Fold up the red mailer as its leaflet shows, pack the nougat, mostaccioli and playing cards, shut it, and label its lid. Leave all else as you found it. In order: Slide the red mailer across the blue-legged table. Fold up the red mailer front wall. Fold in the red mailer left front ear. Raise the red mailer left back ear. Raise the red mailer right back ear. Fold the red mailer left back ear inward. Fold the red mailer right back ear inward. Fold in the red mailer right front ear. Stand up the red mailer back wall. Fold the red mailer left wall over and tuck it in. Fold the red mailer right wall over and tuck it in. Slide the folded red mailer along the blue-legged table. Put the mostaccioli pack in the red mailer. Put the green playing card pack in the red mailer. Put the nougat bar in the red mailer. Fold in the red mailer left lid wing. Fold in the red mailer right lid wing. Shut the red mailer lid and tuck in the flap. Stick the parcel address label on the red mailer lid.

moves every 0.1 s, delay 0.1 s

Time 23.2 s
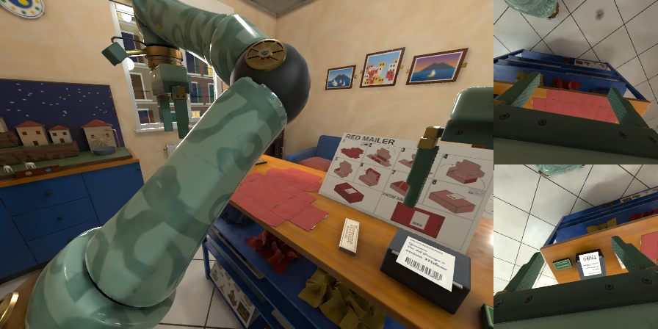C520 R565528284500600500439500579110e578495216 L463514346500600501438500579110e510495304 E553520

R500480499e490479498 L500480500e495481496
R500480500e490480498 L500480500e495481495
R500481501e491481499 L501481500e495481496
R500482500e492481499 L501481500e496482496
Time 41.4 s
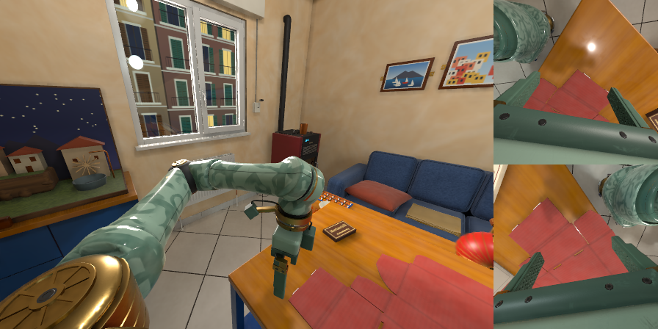C520 R597586229500600500403500476110e615543160 L525586319500600500545500589110e461544351 E551520

E401545
E376557
E362563
E360564
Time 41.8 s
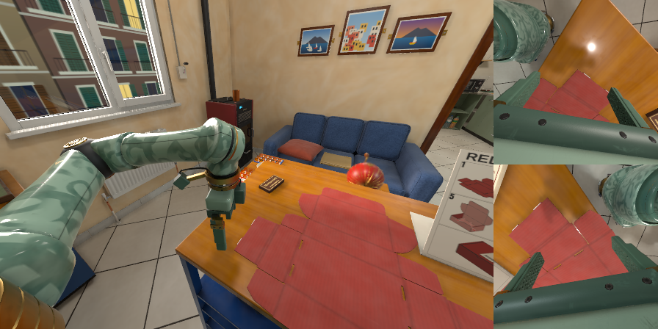C532 R587582269500600500422500438110e633539214 L484582321500600500503500600110e413539323 E526532

E370559
E391549
E423535
hold
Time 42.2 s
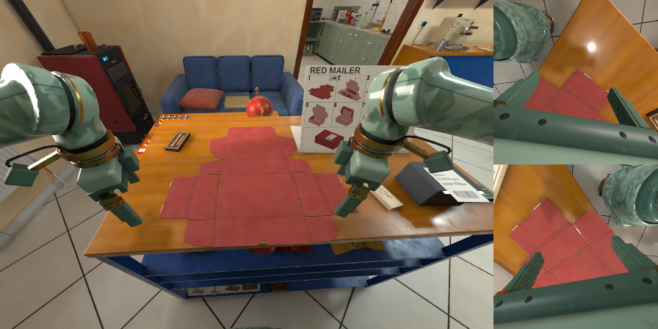C546 R554577310500600500465500406110e621534286 L439577300500600500451500587110e377534265 E495546

hold
hold
hold
hold
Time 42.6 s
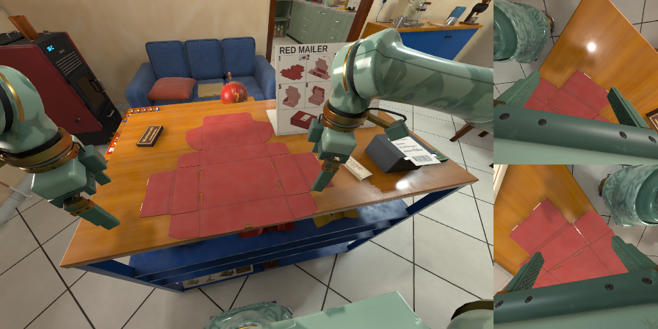C549 R546576315500600500475500403110e615533298 L433576294500600500442500582110e374533252 E489549

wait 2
R491506510501491500483 L518505514501507500486
R482513521502482500467 L537510529502515501473
R480518526502479500500 L543513535502518501500
R481518524503480500491 L543513534502518500487
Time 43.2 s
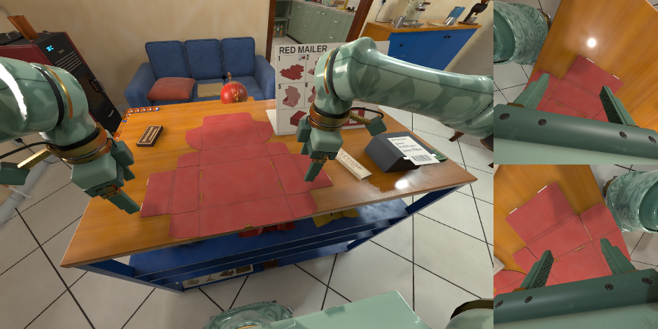C549 R541580321500600501492501400077e611536302 L443579302499600501455498589083e380535262 E489549

R483520519503483500500 L543515532502517500500
R486524515503486500500 L540519531503516500496e538524533
R492530510502492501500 L530528523503512500500
R497533504501497501500 L517535513502507500500
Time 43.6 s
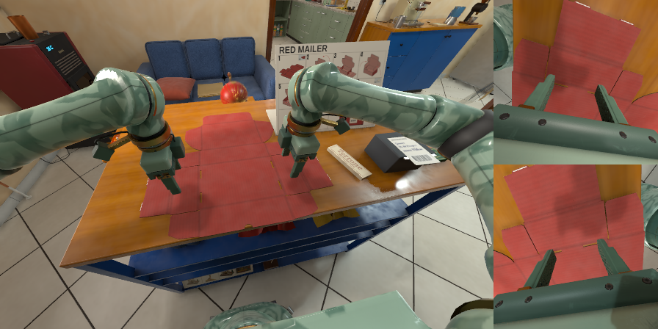C549 R534590329500600504516504401068e603545307 L460587316499600504478496597066e396542279 E489549

R499528501 L507534505
R499520500501499500500 L502528501
R500510499 L500516500
hold
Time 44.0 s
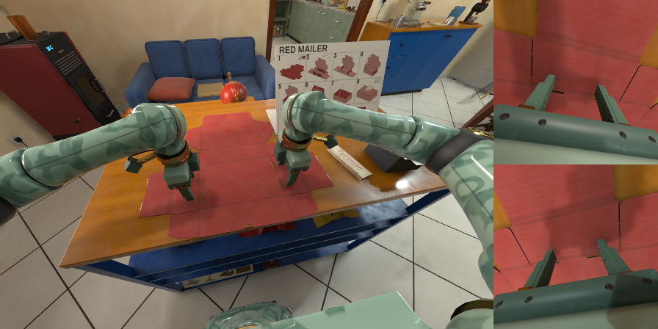C549 R533601330499600505518505402068e602553305 L463600318499600504482495598066e401554281 E489549

hold
hold
R500501500 L500501499
R500504500500501500500 L500504499
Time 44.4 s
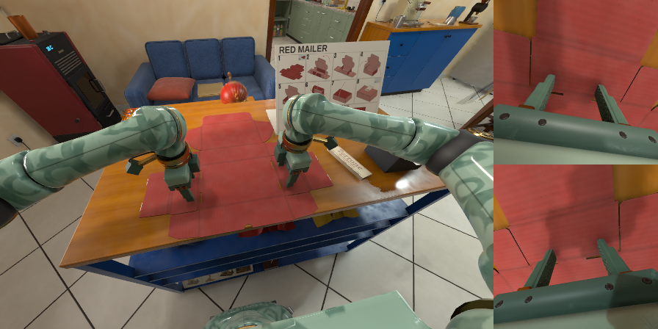C549 R534601330499600505518505402068e603554305 L463601318499600505482495598066e401555280 E489549

R499507500 L500507500
R500507500 L499506500
L499506500
hold
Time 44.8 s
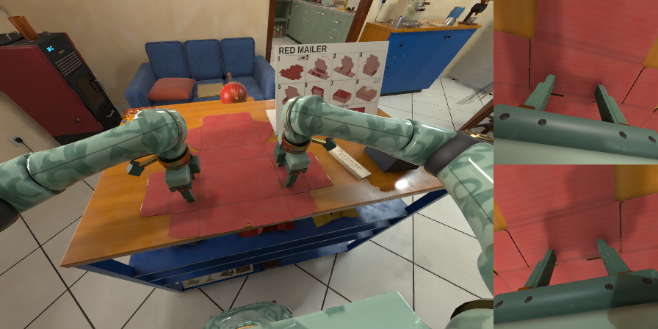C548 R533602330499600505517505402068e602555306 L463602319500600505482495598065e401556281 E489549

hold
R497504502 L497504502
R493503504 L493503504
R488502507501500501497 L488503507
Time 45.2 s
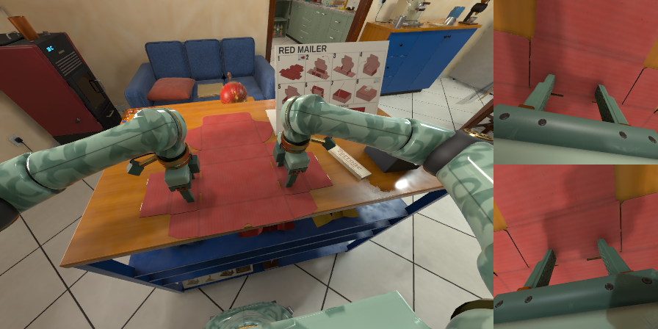C548 R533602330500600504518504402068e601554306 L463602319500600504482496598066e400556281 E489549

R485502509 L485503509
R484502510 L484503510
R484502510 L483503510
R484502509 L483503509
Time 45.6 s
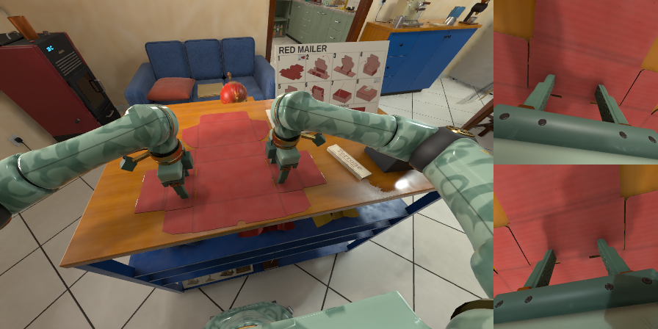C549 R527602334499600503518504402068e596554309 L457602322500600504482496598066e399556279 E489549

R485502509 L484503510
R485502510 L483503510
R485502510 L483503510
R484502510 L483503510
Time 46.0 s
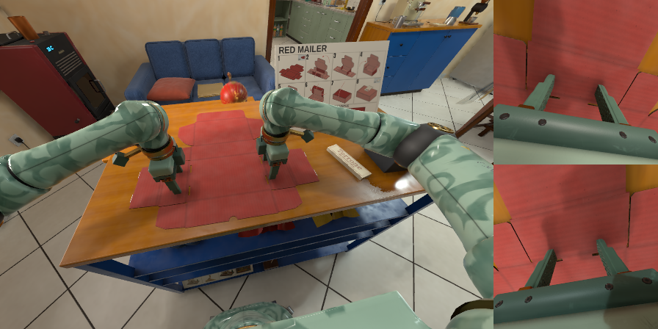C549 R521602338499600504518504402066e590555311 L451602326500600504482496598066e396556277 E489549

R485502510 L484503510
R485502510 L484503509
R486502509 L484503509
R488502507 L487503508
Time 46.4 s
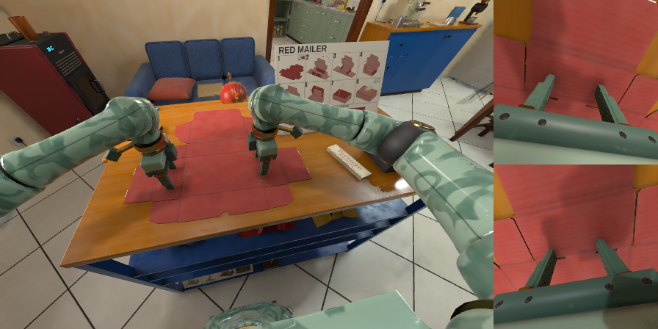C548 R515602342499600504518504402066e583555314 L445602329500600504482496598066e395556276 E489549

R491502506501500500500 L490503506
L493503504
R498502501
hold
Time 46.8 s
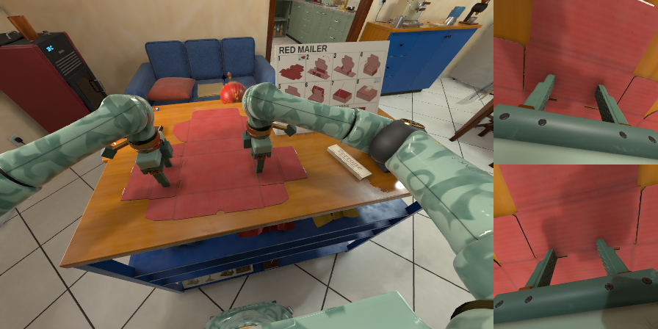C549 R512602343499600504518504402066e579555315 L442602331500600504482496598066e394556275 E489549

hold
R499502504501502500500 L499503500501501500500
R499502507 L499503499501502500500
R498502509 L500503499501501501500
R498502508501499501500 L499503498501499501500
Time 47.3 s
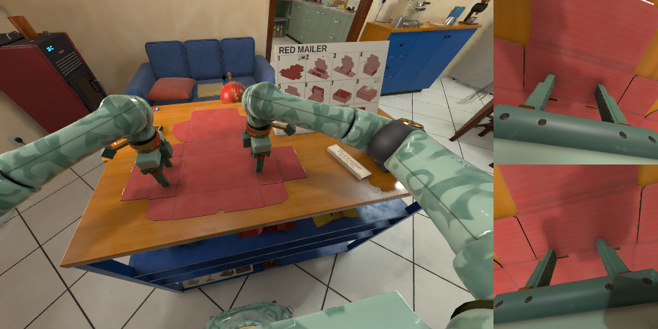C549 R512602345499600504517504401066e578554315 L442602331500600504483496598066e394556275 E489549

R499502505
R500502503
R500502502502500500500
hold
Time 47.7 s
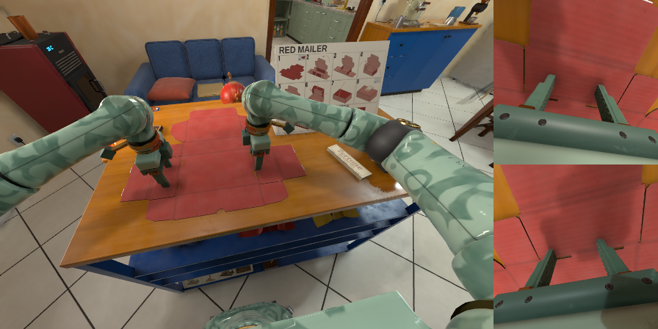C549 R512602346499600504518504402066e577555315 L442602331499600505482495598065e394556275 E489549

L500503499
R500498501 L501498499
R499492501501500500505 L502492499500500500512
R495488501 L511488493
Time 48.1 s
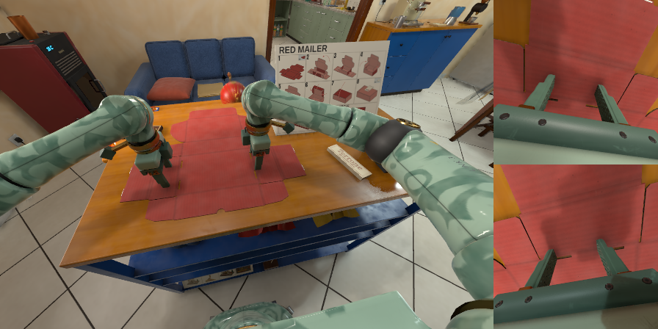C549 R512602347499600504518504402066e578554315 L442601330499600505482495598066e394555275 E489549

R490489501500500500512 L524488483500501500520
R480492503498501500500 L535491477
R469494506498501500507 L541496473499500500514e513497511
R467496507498501499500 L544498471
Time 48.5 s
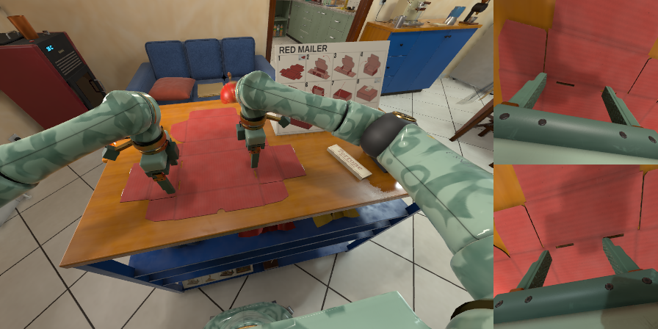C549 R506598348499600503517503402083e572551316 L452597324499600505483495598091e395552277 E489549

R474500505498501499500 L544499471499501500505
R484502503 L536501476
R492503502500500501500 L526504483498501499500
R497505500 L513506491
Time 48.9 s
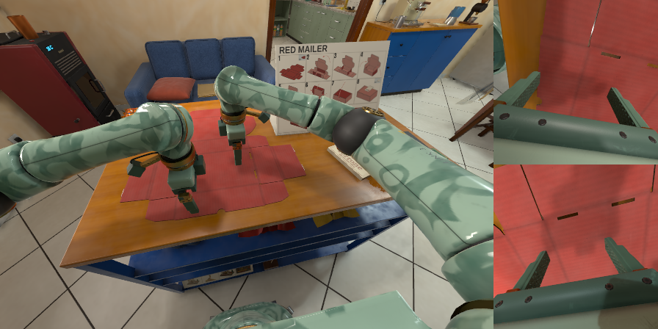C549 R495598350501600500516500401090e558550317 L470597312499600504483495598110e403550283 E489549

R500508499 L504508496
R500507500 L501506499500500500500
R500503500
hold
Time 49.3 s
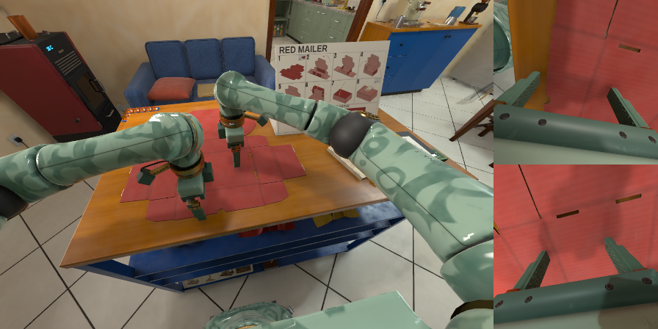C549 R494601351500600500516500401090e558552316 L473600310499600503484497599110e405552284 E489549

hold
hold
R500506500
R501514500
R501515500500499500500
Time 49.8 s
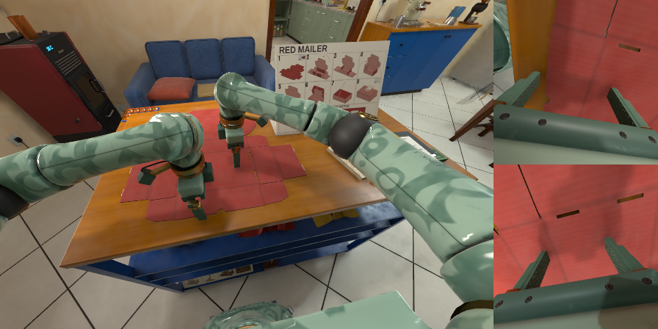C549 R494602351500600500516500401090e558552316 L473600310499600503484497599110e405552284 E489549

R501516499
hold
R501515499
hold
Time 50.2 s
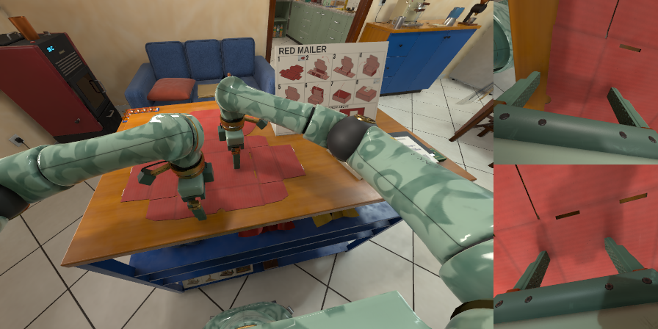C548 R494603351499600500516500401090e557553317 L473600310499600503484497599110e405553285 E489549

hold
L500502501
L500507502
L499510503
L499507503
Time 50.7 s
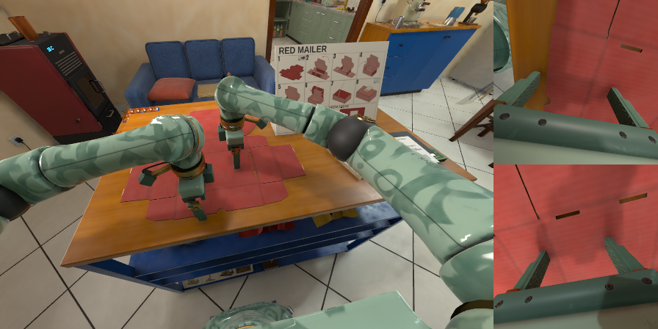C548 R494603351500600500516500401090e557553317 L473601310499600503484497599110e405553284 E489549

L500504503
L499503504
L499502506
L499501508
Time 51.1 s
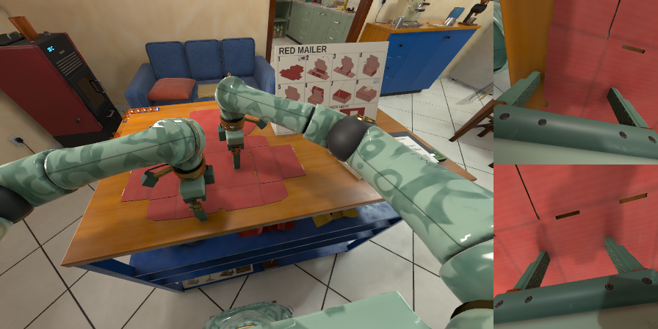C548 R494603352500600500516500401090e557553317 L473603311499600503484497599109e406555284 E489549

L499501507
L499501505
L499500505
hold
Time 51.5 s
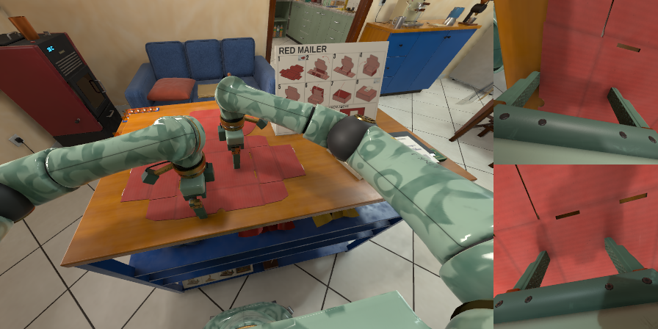C548 R494603352500600500516500401090e557553317 L473603313499600503484497599110e406554285 E489549

hold
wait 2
L499499505
L499497505
R501515498 L499495506
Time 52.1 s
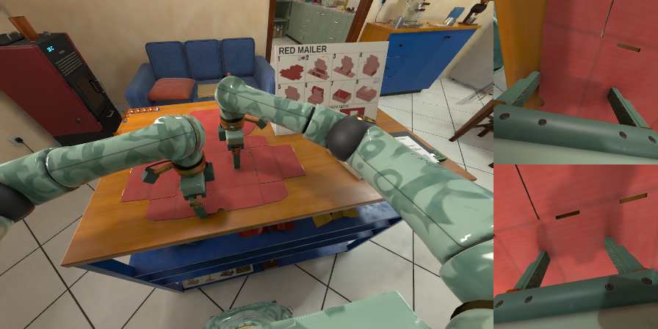C548 R494603352500600500516500401090e557553317 L473602313499600502484498599110e406554285 E489549

L499494507
R501515497 L498492508
L498490509
R501515496 L498488511
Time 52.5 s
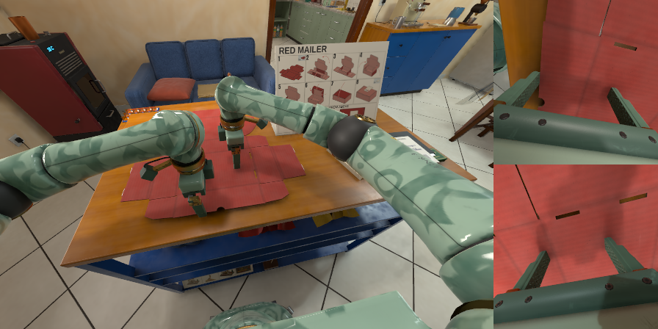C548 R494603351500600500516500401090e557553317 L473600313500600501484499599110e406552285 E489549

L498487513
L498486515
L498485516
R501515498 L498485513
